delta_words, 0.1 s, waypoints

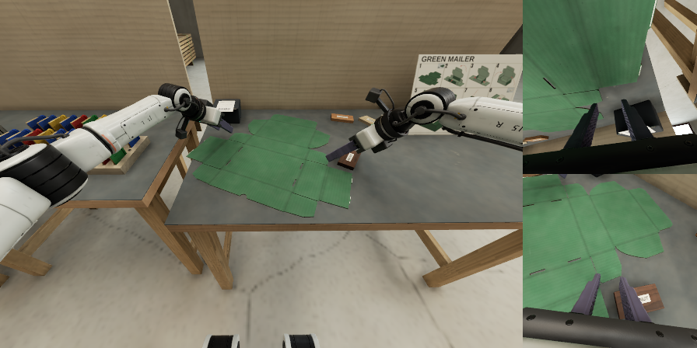R 246 356 462, -34 82 46, 81 0 59, 40. L -151 354 633, 29 70 65, -92 0 40, 49. Base. Head 0 44. Camera 1180, 0 70 72, 100 0 0

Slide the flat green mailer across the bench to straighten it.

R up 1 tipleft 1 close 40 L right 0 tipright 1 close 49 E497499
